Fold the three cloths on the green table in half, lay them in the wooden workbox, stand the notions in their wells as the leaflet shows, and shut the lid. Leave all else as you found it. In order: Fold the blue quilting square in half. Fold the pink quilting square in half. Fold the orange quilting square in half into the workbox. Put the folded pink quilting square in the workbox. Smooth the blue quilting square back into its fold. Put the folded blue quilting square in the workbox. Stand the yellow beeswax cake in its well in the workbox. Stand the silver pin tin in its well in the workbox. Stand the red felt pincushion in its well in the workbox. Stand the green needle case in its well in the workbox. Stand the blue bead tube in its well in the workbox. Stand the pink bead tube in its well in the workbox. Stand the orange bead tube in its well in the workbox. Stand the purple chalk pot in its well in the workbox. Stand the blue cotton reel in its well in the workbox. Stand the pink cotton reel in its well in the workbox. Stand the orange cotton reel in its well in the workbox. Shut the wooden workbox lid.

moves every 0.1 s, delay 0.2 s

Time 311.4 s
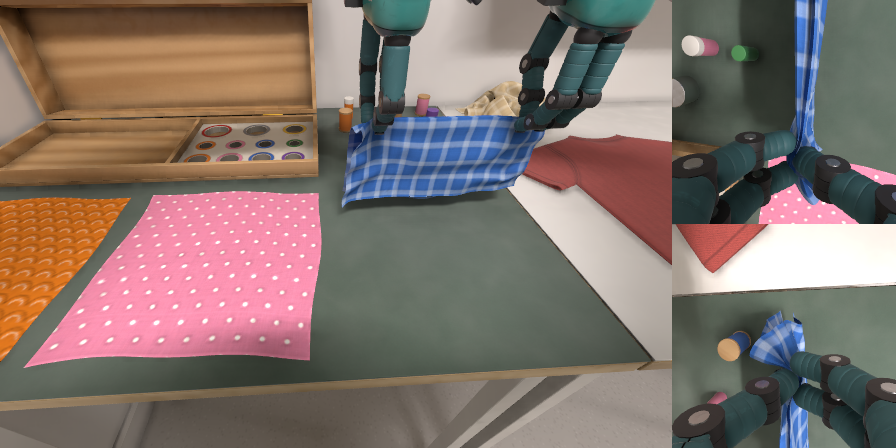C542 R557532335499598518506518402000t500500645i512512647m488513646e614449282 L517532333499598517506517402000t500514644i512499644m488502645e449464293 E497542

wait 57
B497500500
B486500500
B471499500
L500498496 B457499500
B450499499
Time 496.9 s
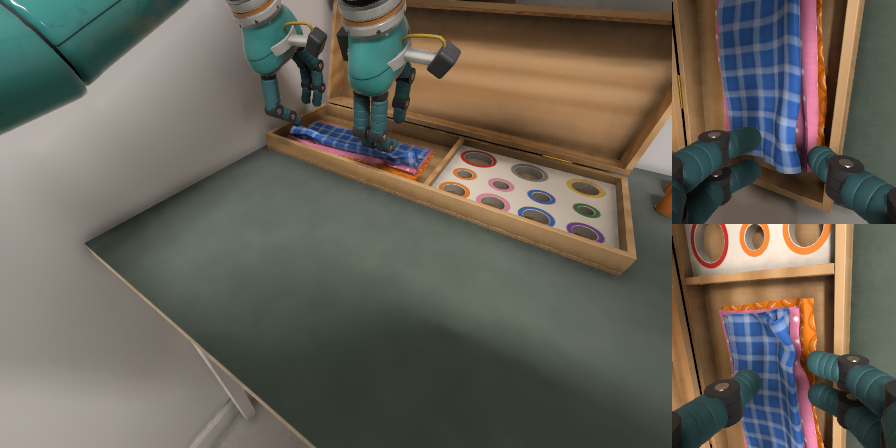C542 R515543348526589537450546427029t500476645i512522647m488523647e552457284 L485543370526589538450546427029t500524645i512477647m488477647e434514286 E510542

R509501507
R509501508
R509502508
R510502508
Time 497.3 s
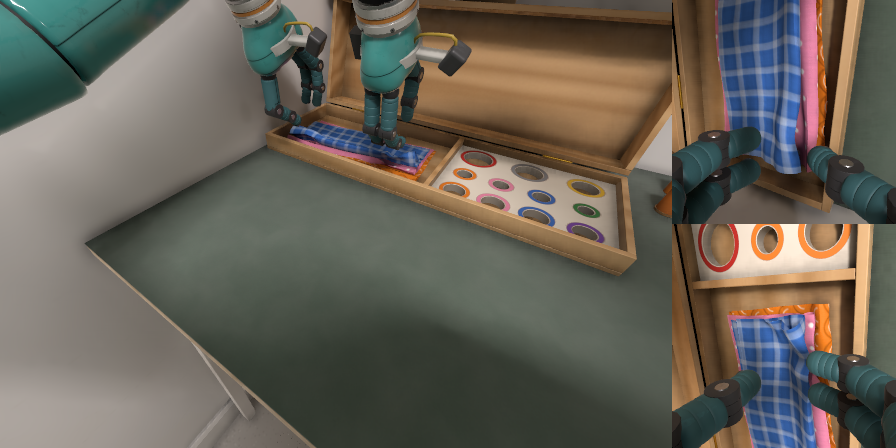C542 R519544351525590537449545426029t500476645i512522647m488523647e554459284 L485543370526589538450546427029t500524645i512477647m488477647e434514286 E510542

R510502508499500501500
R510501509
R511502510e500502500
R512503510499500500500
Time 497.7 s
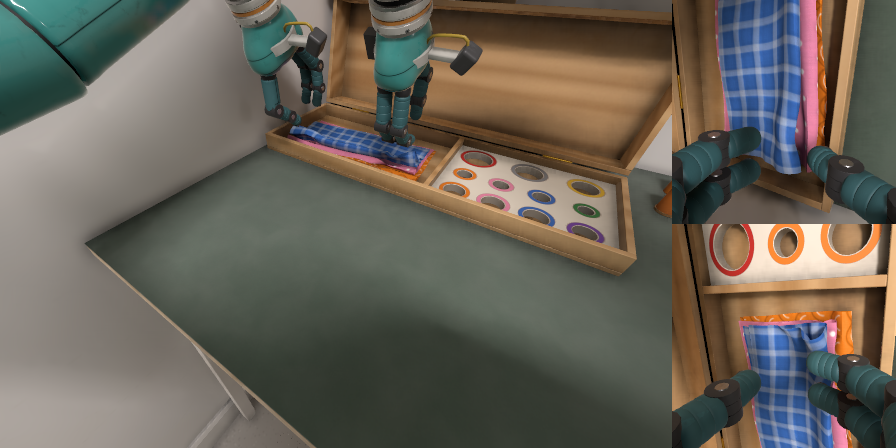C542 R523545354525590536449544426029t500476645i512522647m488523647e556460284 L485543370526589538450546427029t500524645i512477647m488477647e434514286 E510542

R511506510
R510509508499500501500
R508512507499499501500
R506514506
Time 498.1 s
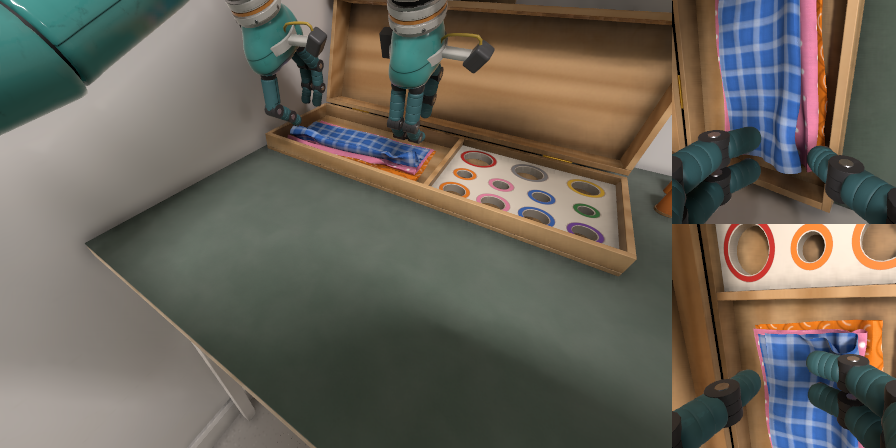C542 R528546359524590535449543425029t500476645i512522647m488523647e556463284 L485543370526589538450546427029t500524645i512477647m488477647e434514286 E510542

R503515503499500501500
R500513500
R496511495
R494508491500500500500
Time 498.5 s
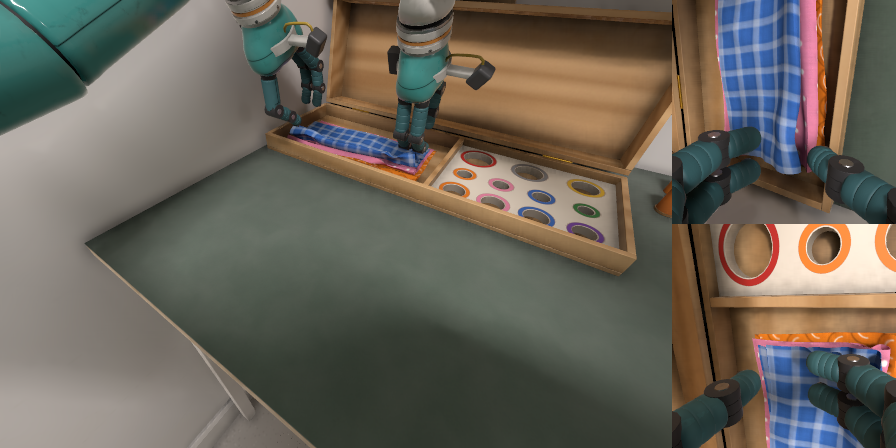C542 R531552361523591534449541424029t500476645i512522647m488523647e555468284 L485543370526589538450546427029t500524645i512477647m488477647e434514286 E510542

R492504488499500501500
R491501487
R492498487498500501500
R493496489
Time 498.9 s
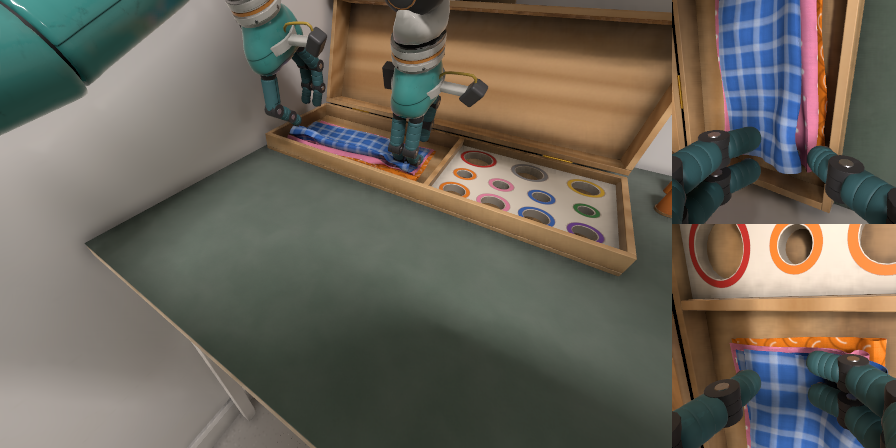C542 R528556357522592533448540424029t500476645i512522647m488523647e555469284 L485543370526589538450546427029t500524645i512477647m488477647e434514286 E510542

R494493492
R495491494
R497489496e501488500
R498488497
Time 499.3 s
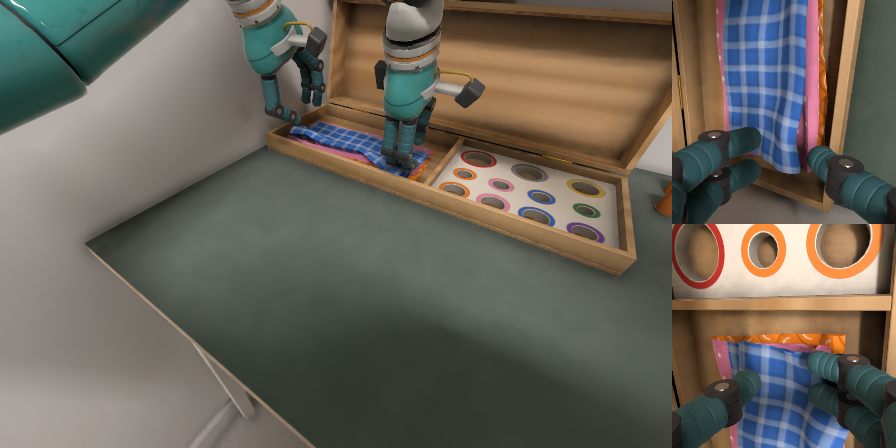C542 R525554353521593531448538424029t500476645i512522647m488523647e557467284 L485543370526589538450546427029t500524645i512477647m488477647e434514286 E510542

R498487498
R499489498
R499489498
R498490498
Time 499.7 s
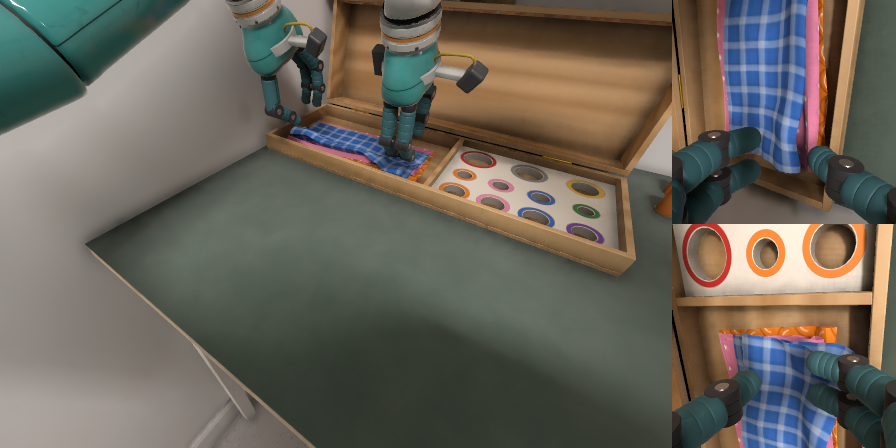C542 R524549351521593531448538424029t500476645i512522647m488523647e557462284 L485544370526589538450546427029t500524645i512477647m488477647e434514286 E510542

R498491498
R499491499
hold
hold
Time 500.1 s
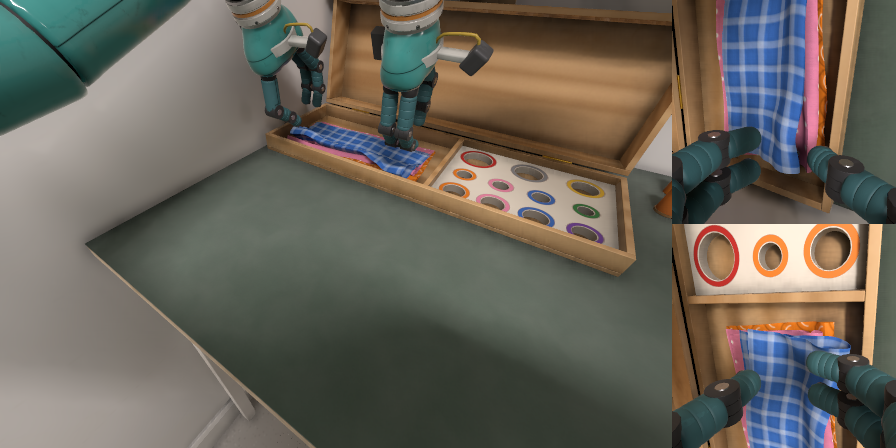C542 R523545350521593531448538423029t500476645i512522647m488523647e558459284 L485544370526589538450546427029t500524645i512477647m488477647e434514286 E510542

hold
hold
R498497495499502502500t500496500i500504500m500504500 L497496495500498499500
R496494490498503503500t500491500i500509500m500509500 L495493490501496497500
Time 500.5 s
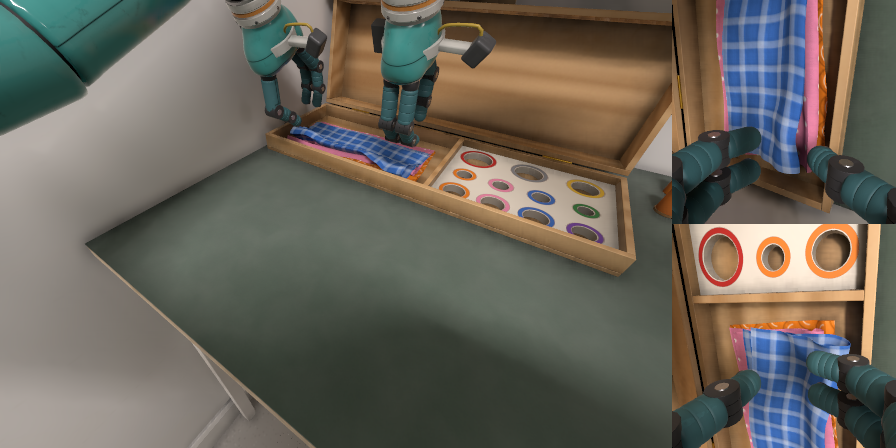C542 R523543350521593531448538423029t500476645i512522647m488523647e559458284 L485544370526589538450546427029t500524645i512477647m488477647e434514286 E510542

R495491488497504504500i500509500 L493492487501494496500
R495491486497505504500 L493491486501494496500
R496491486497506504500 L492489485501493495500
R496492485496506504500t500499500 L491489484501493494500
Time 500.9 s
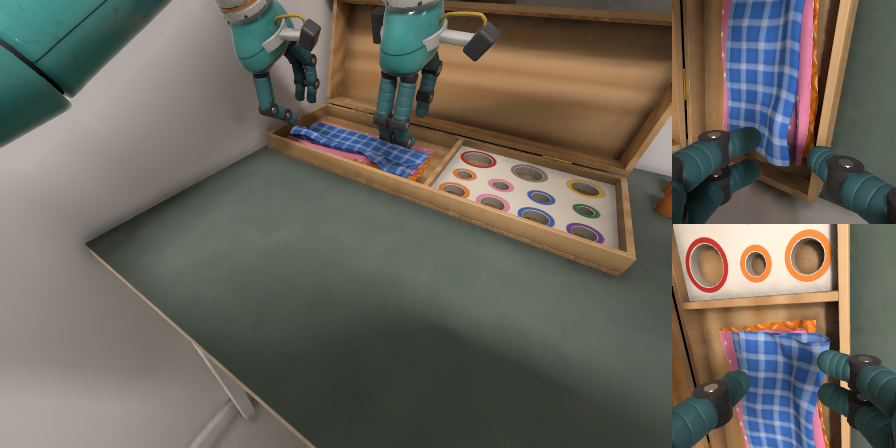C542 R521541346518594527443533425045t500469646i512530647m488530647e561456284 L482541366527587540457549424029t500524645i512477647m488477647e431517283 E510542

R498494485497508504500e507491499 L490491484500492494500
R501496485498509504500e507491499 L491493485500491494500
R502499485498510503500 L491496486500490495500
R503498486498511503500 L490495487500490495500
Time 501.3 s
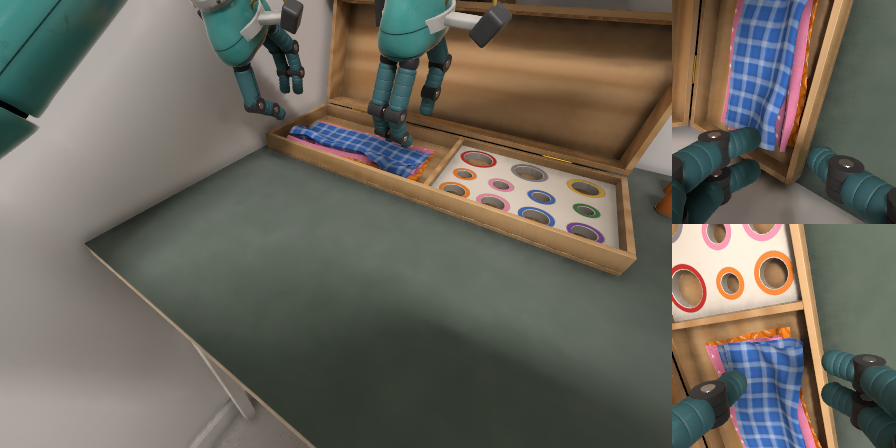C542 R520537340516596521433526430048t500467646i512532647m488532647e564453283 L478536360530584545470553421029t500524645i512477647m488477647e427522278 E510542

R503500484498511504500 L489497486500489494500
R503499484498512504500 L489497486500488494500
R503499484498512504500 L489497486500488494500
R503499483497512503500 L489496486500489494500
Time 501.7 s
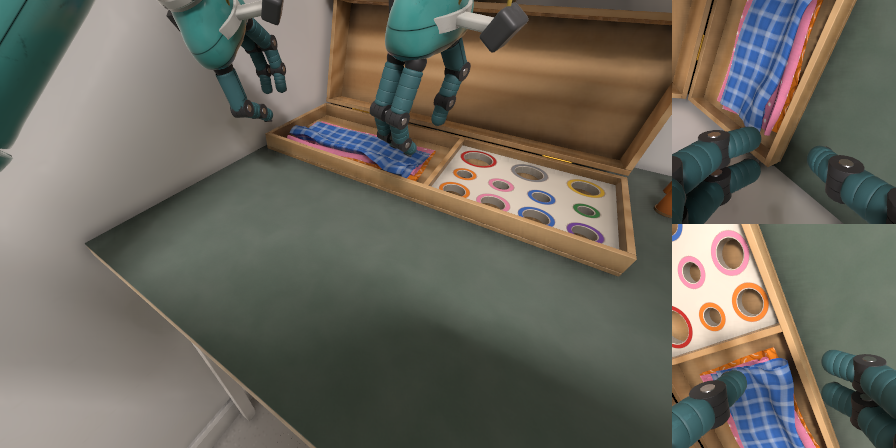C542 R521537333513598516422521441048t500467646i512532647m488532647e568450282 L474534354529582550487555417029t500524645i512477647m488477647e426527272 E510542

R503500483497512503500 L489496486500489494500
R503499483498512504500 L489496486500488494500
R504499483498511504500 L488497485499488494500
R504499484498511504500 L489497485499488494500
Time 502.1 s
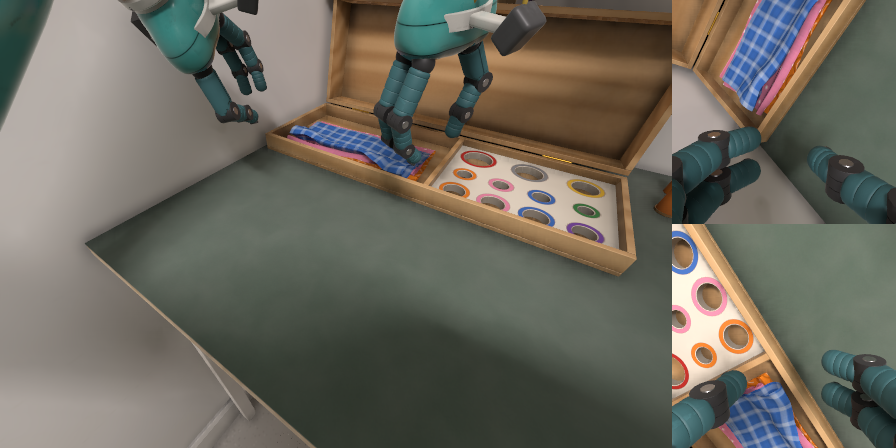C542 R523536326511599511411515456048t500467646i512532647m488532647e573449281 L469532348528579555507555417029t500524645i512477647m488477647e425532265 E510542

R503499484498511503500e509495496 L489496487500489495500
R503499485498511503500e508495496 L490497487500489495500
R502499486498511503500e509496496 L491497487500490495500
R503500486497510503500 L491498488500490495500
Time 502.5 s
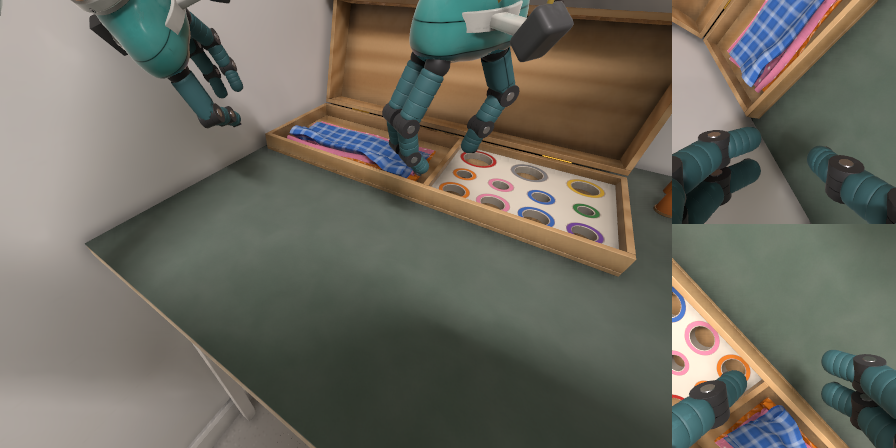C542 R524536318507600507405509471048t500467646i512532647m488532647e578448279 L464531342525577559526553419029t500524645i512477647m488477647e426536258 E510542

R503500486498509503500 L491497489500491495500
R503499488499509503500 L492496490500491496500
R502499489498508503500 L492498490500492496500
R502499490498507502500 L493498491500493496500
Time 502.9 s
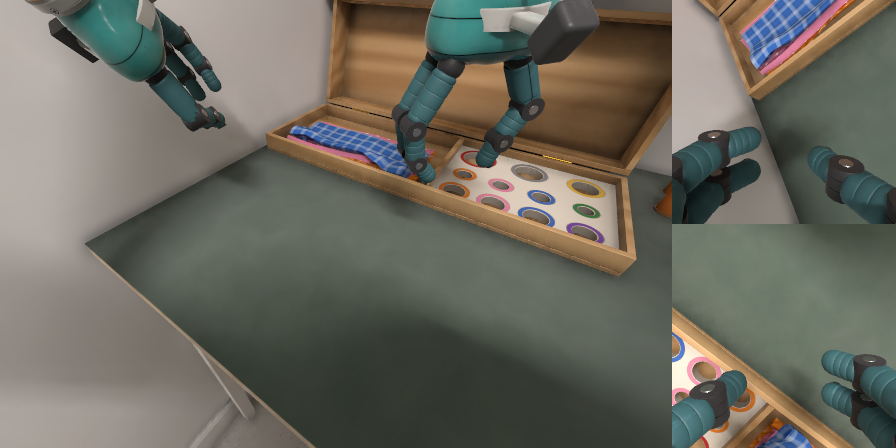C542 R525536312504600503401504485048t500467646i512532647m488532647e582447277 L460529337522575562541551424029t500524645i512477647m488477647e427539253 E510542

R501500490499506502500 L494498492500494497500
R501500492499505502500 L495498493500495498500
R501500496499503501500 L497499496500497499500
hold
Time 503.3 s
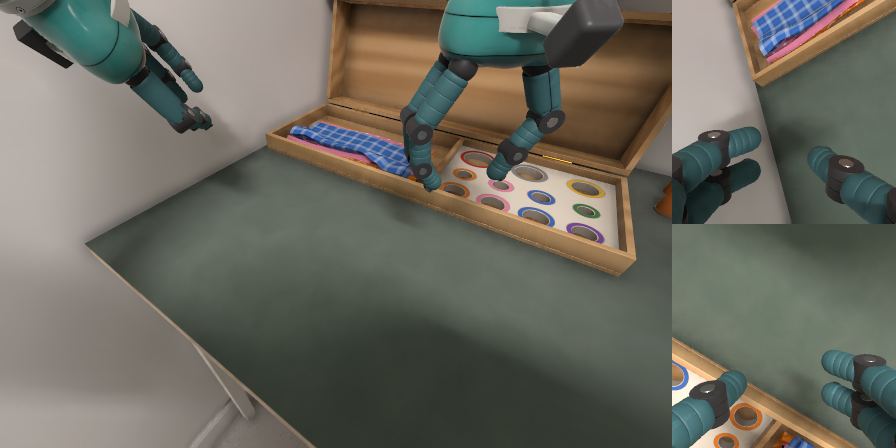C542 R526535308500600501400500495048t500467646i512532647m488532647e586447276 L457529333520574564551548429029t500524645i512477647m488477647e429541248 E510542

R500500500
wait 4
L501500500
hold
hold
hold
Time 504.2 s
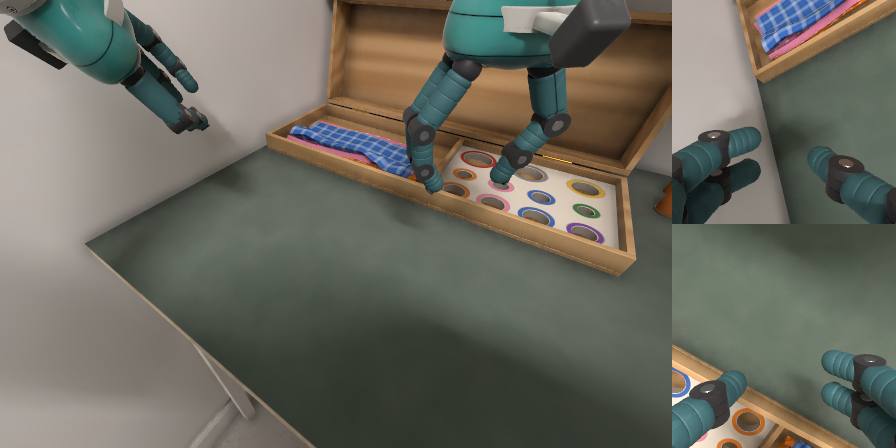C542 R526535307500600500400500497048t500467646i512532647m488532647e587447275 L457528332519574564552548430029t500524645i512477647m488477647e429541248 E510542

B501501495
B505504483
B511507466
B516511450
B520513439
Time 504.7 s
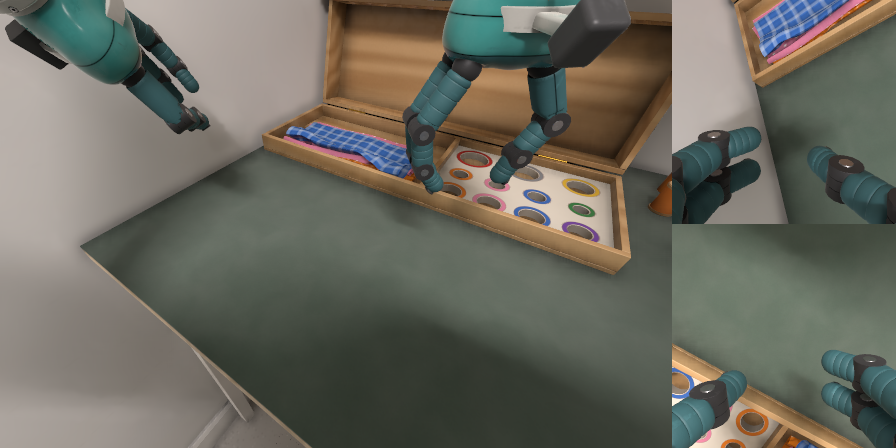C542 R527535307500600500400500498048t500467646i512532647m488532647e587447275 L458528333520574564552548429029t500524645i512477647m488477647e429541249 E510542

B521514435
B520513438
B517511447
B512508461
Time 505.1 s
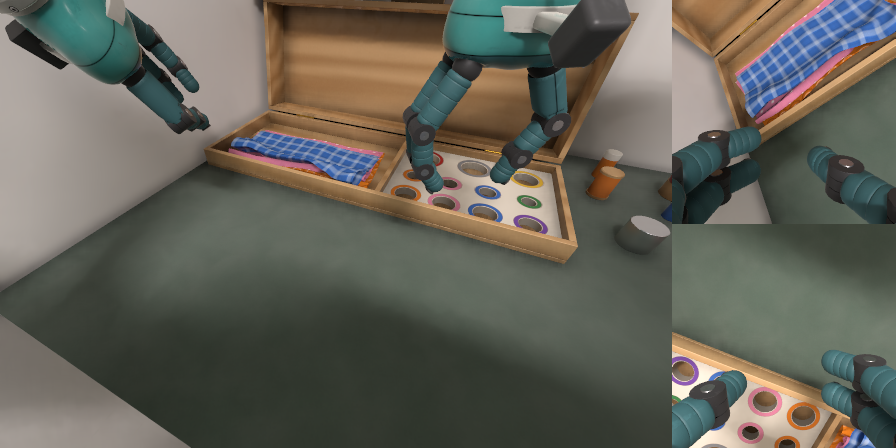C542 R534533308500600500400500500048t500467646i512532647m488532647e594445274 L466527335521574564550548428029t500524645i512477647m488477647e435539251 E510542

B507504478
hold
hold
hold
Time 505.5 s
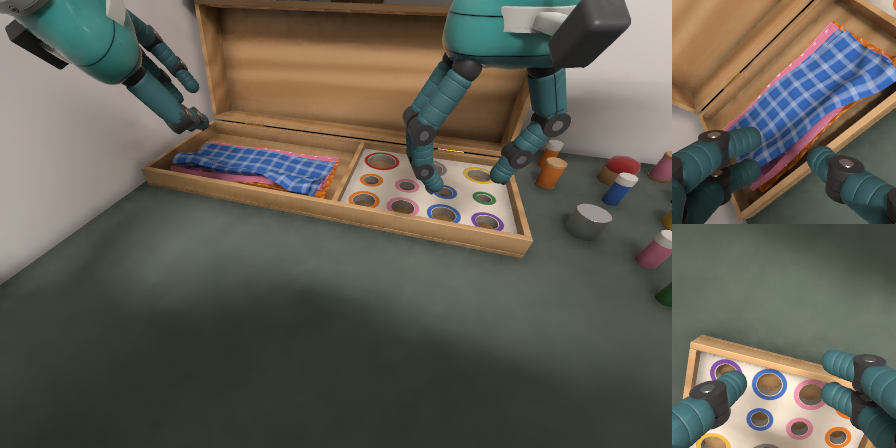C542 R528537303500600500400500498048t500467646i512532647m488532647e589448270 L459530329519574564552548429029t500524645i512477647m488477647e431543244 E510542

hold
hold
hold
hold
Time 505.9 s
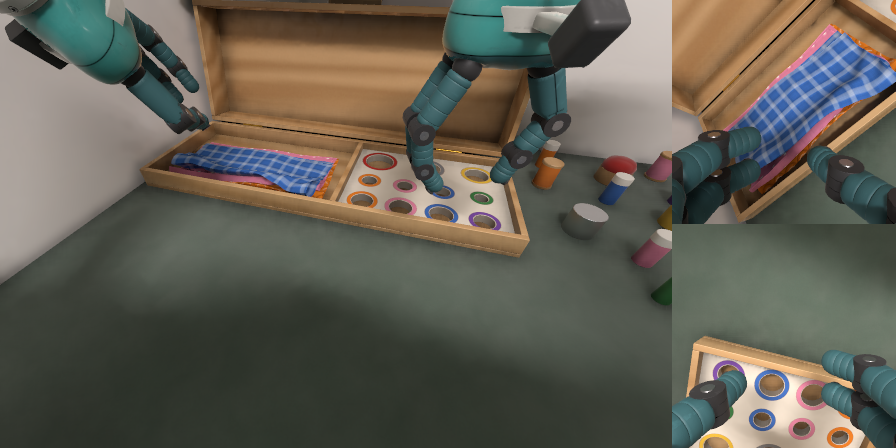C542 R528537303500600500400500497048t500467646i512532647m488532647e588448271 L459530328519574564552548429029t500524645i512477647m488477647e431543244 E510542

R500499500
R500498500 L500505500
Re504502503 L500510499499500500500e504509499
R500499500e507506506 L500515499e506516502
Re508510507 L500518500499500500500e505521505
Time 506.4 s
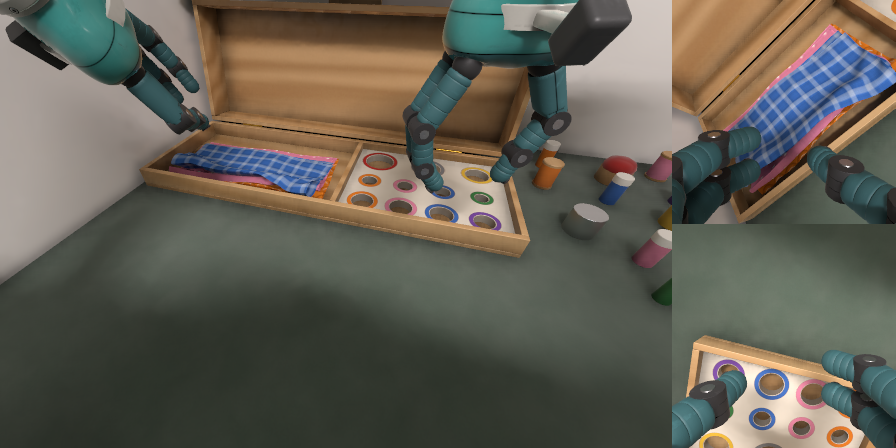C542 R528537303500600500400500497048t500467646i512532647m488532647e588448271 L459531328519574564552548429029t500524645i512477647m488477647e431543243 E510542

Re508508506 L500514501e505521507
Re508511505 L500516500e505523506
R499499500e507514505 L500517500e505524507
Re506513504 L500516501e505523507
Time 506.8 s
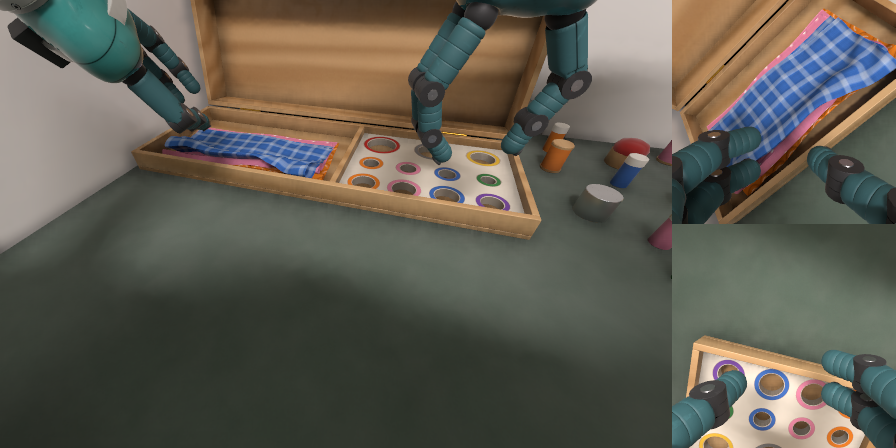C542 R528529308500600500400500498048t500467646i512532647m488532647e591444277 L458531333520575563551547428029t500524645i512477647m488477647e432544249 E510542

R500500500e505512503 L500514501e505521506
Re504510502 L500511501501500500500e505517505
R499505503 L500503501
hold
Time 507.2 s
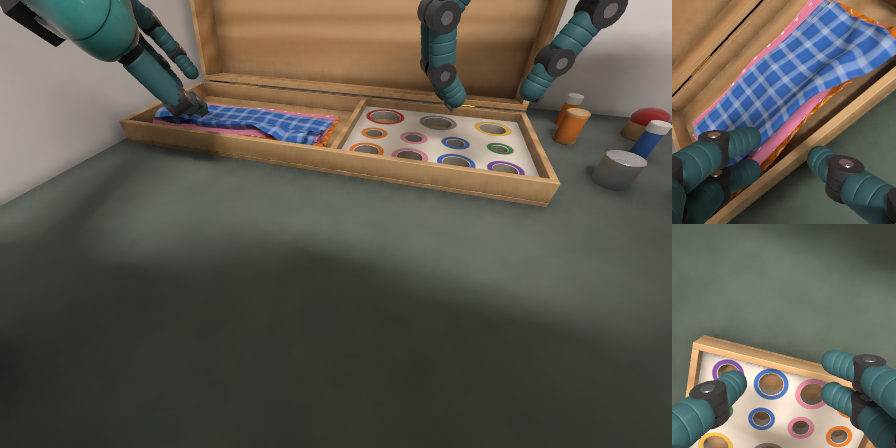C542 R531516309500600501400500497048t500467646i512532647m488532647e597437281 L462524334519574564552548429029t500524645i512477647m488477647e438540253 E510542

L500501501
hold
L500500501
hold
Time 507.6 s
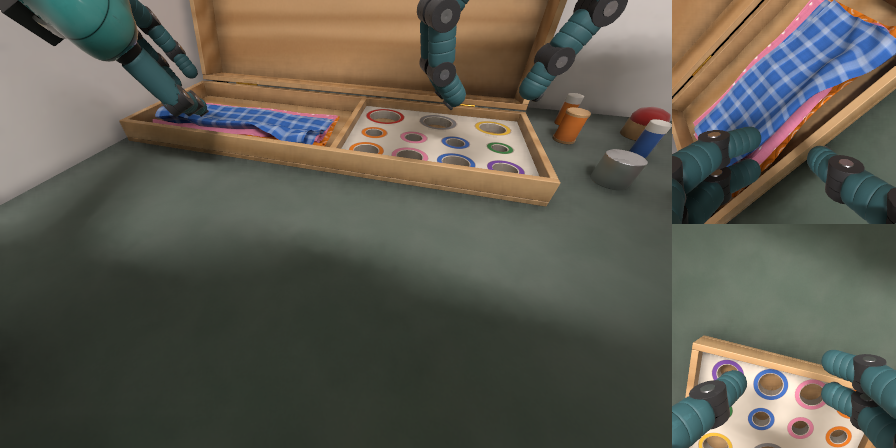C542 R531517309500600500400500498048t500467646i512532647m488532647e597437282 L462525335519575564552547429029t500524645i512477647m488477647e438540253 E510542

L500500501502500499500
L500501501504500499500
L499503500506500498500
L498502499508500497500
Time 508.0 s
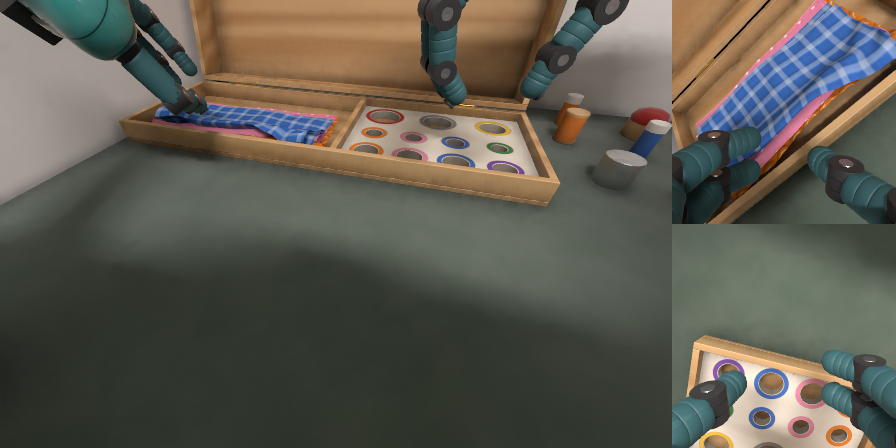C542 R531516310500600500400500498048t500467646i512532647m488532647e597437281 L462525335520573565552548430029t500524645i512477647m488477647e438540252 E510542

L498502499509500497500
L498502500509500497500
L498503500510500497500
L498503500510500497500
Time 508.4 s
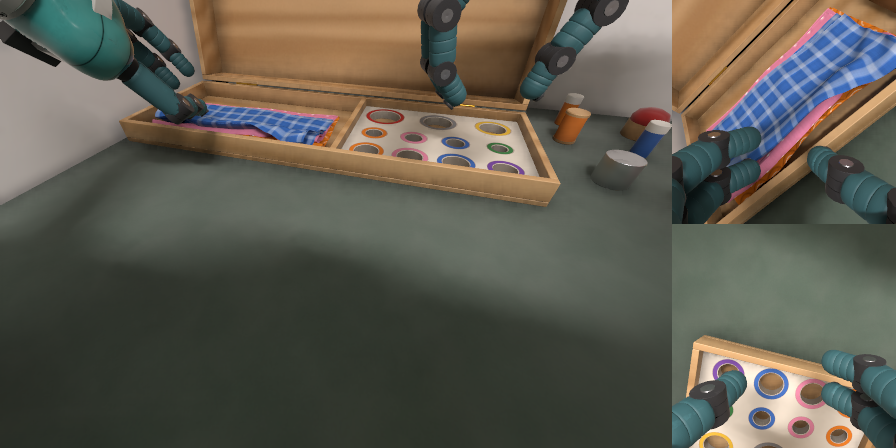C542 R531517310500600500400500498048t500467646i512532647m488532647e597437281 L461525335522564573554554436029t500524645i512477647m488477647e437542244 E510542

L499503499509500497500
L499502500509500497500
L499502500508500498500
R500500500 L499502500506500499500
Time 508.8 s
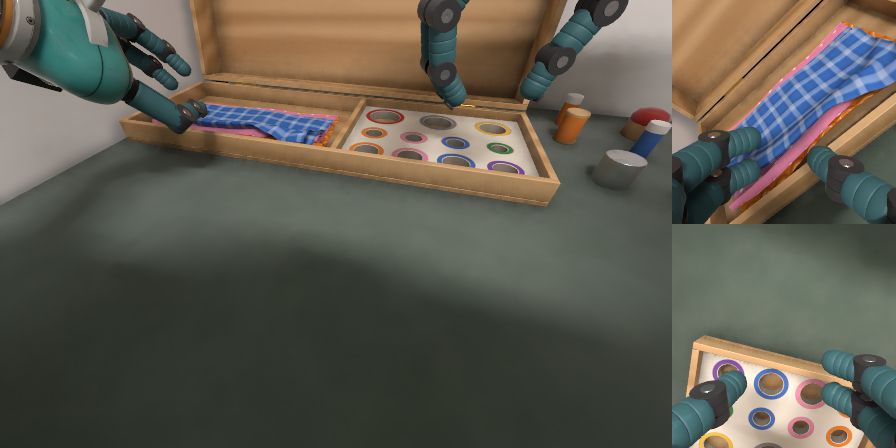C542 R531517309500600500400500498048t500467646i512532647m488532647e597437281 L460526335525553581557560444029t500524645i512477647m488477647e436543232 E510542

L499502500503500499500
hold
hold
hold
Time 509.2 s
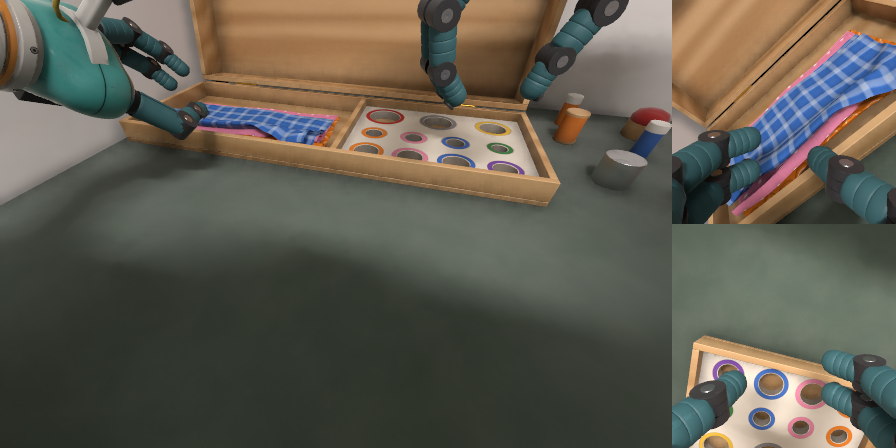C542 R531517309500600500400500498048t500467646i512532647m488532647e597437281 L460526335526546585558563449029t500524645i512477647m488477647e435543226 E510542

hold
hold
L499500500
hold
L499500500
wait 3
Re503510501
Re507525502
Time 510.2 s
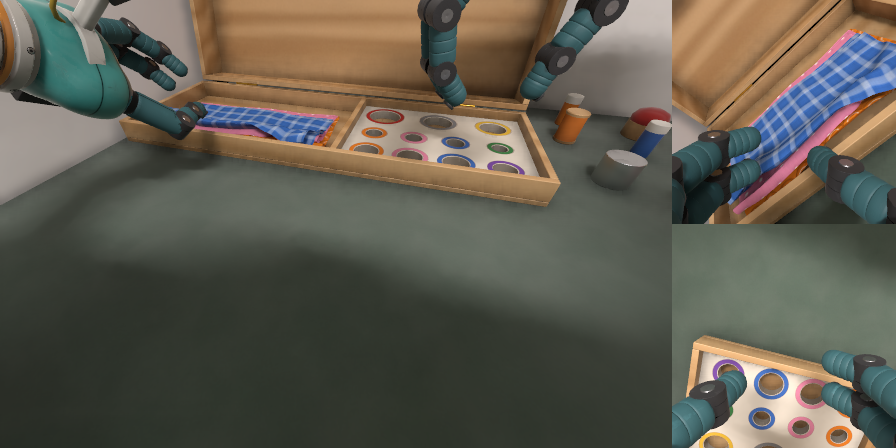C542 R531517309500600500400500498048t500467646i512532647m488532647e597437281 L460526335526546585558563448029t500524645i512477647m488477647e435543226 E510542

Re509534502
R500500500e506536502 L500500500
Re504535501
Re502534501
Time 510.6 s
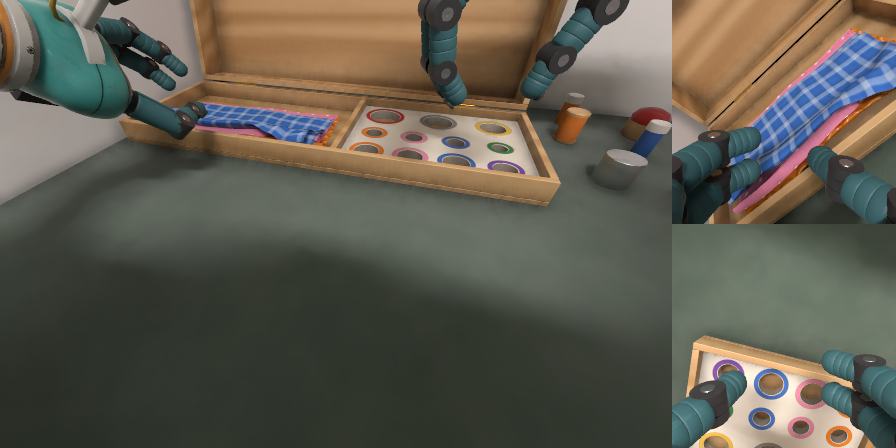C542 R531516310500600500400500498048t500467646i512532647m488532647e600446282 L460526335526546585558563448029t500524645i512477647m488477647e435543226 E510542

Re501535500
R500502499e498537500
R499500500e495536499
Re492537499
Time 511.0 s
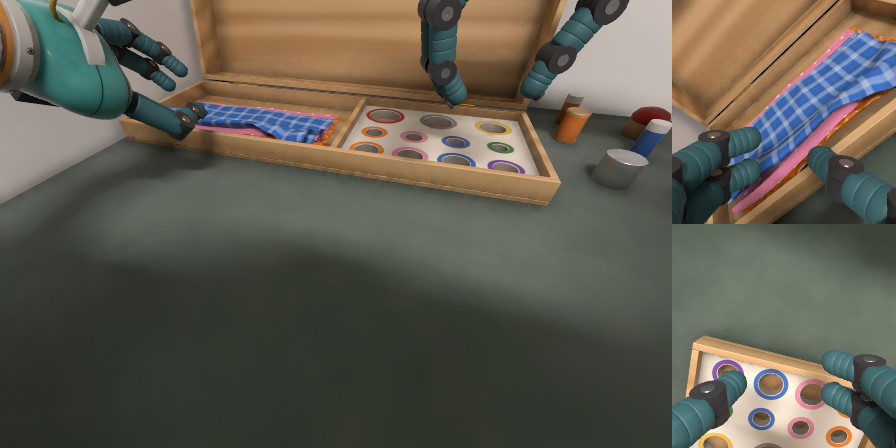C542 R531516310500600500400500498048t500467646i512532647m488532647e601461282 L460526335526546585558563448029t500524645i512477647m488477647e435543226 E510542

Re491533498
hold
hold
hold
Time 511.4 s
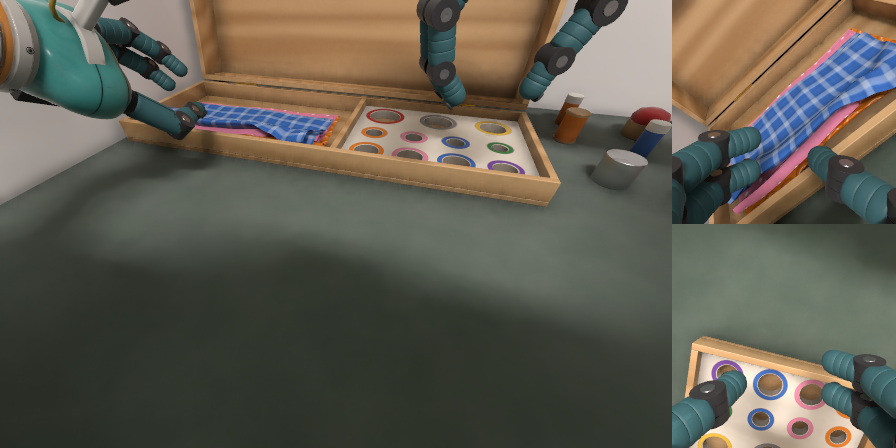C542 R531517310500600500400500498048t500467646i512532647m488532647e598476282 L459526335526546585558563448029t500524645i512477647m488477647e435543226 E510542

hold
E495499
E476492
E445481
E414470
